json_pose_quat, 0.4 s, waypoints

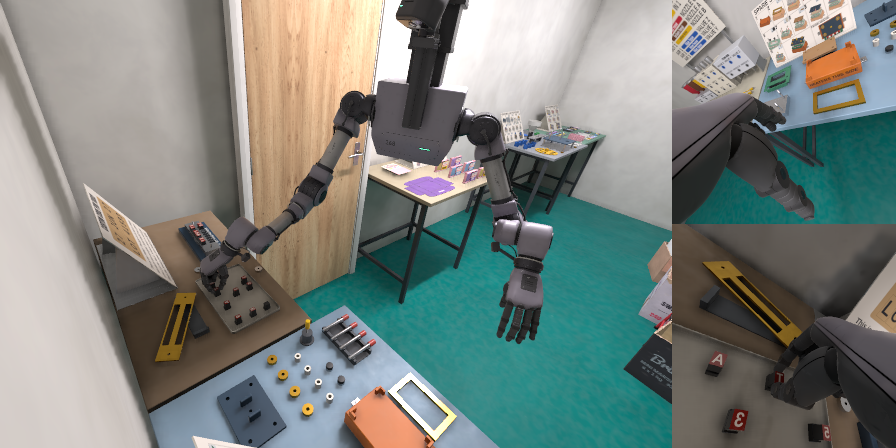R 595 -463 36, 0 0 -100, 75 -66 0, 3, tips 14 33 125, 21 59 126, 5 44 73, -11 40 65, -27 38 59. L 487 386 198, 0 0 -100, -100 0 0, 96, tips 15 12 123, 26 -105 124, 5 -106 125, -16 -106 122, -40 -102 103. Base. Camera 1214 162 795, -81 -29 -51, -38 92 8
{"right": {"position": [0.595, -0.463, 0.036], "rotation": [0.001, -0.912, -0.410, -0.001], "gripper": 0.003, "thumb": [0.014, 0.033, 0.125], "index": [0.021, 0.059, 0.126], "middle": [0.005, 0.044, 0.073], "ring": [-0.011, 0.040, 0.065], "little": [-0.027, 0.038, 0.059]}, "left": {"position": [0.487, 0.386, 0.198], "rotation": [0.000, -0.707, 0.707, 0.000], "gripper": 0.096, "thumb": [0.015, 0.012, 0.123], "index": [0.026, -0.105, 0.124], "middle": [0.005, -0.106, 0.125], "ring": [-0.016, -0.106, 0.122], "little": [-0.040, -0.102, 0.103]}, "base": [0.000, 0.000, 0.000]}

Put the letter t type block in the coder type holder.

{"right": {"position": [0.581, -0.479, 0.089], "gripper": 0.000, "thumb": [0.016, 0.045, 0.122], "index": [0.021, 0.048, 0.122], "middle": [0.005, 0.044, 0.069], "ring": [-0.011, 0.040, 0.061], "little": [-0.027, 0.038, 0.056]}}
